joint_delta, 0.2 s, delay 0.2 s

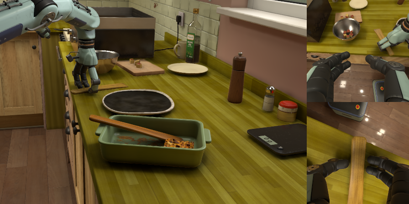R joints -34 80 20 46 -62 87 -71, 595 261 4, 0 0 -100, -22 98 0, 44, tips 0 -34 158, 15 33 160, -15 33 160. L joints 25 -11 -9 131 12 22 28, 468 471 205, 62 0 -79, 0 -100 0, 42, tips 0 33 177, 15 -31 178, -15 -32 178. Torso joints 541. Camera 266 -1147 471, 38 86 -33, 92 -39 4

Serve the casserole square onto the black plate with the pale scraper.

R492528492432497536457501t500500500i500500500m500500500 L500500500500500500500501t500501500i500501500
